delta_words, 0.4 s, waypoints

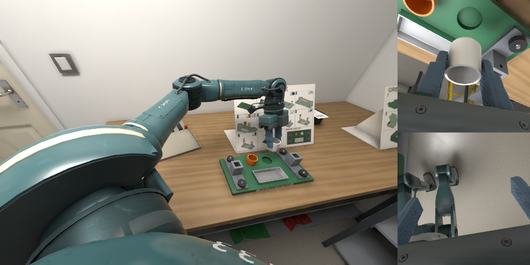R 435 146 -134, 0 100 0, 65 0 -76, 110. L 297 348 393, 18 93 -33, 86 1 51, 39. Base. Head 49 37. Camera 467, 0 60 80, 100 0 0

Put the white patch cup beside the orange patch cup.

R right 0 L right 3 down 58 near 3 cw 6 close 4 B500500500
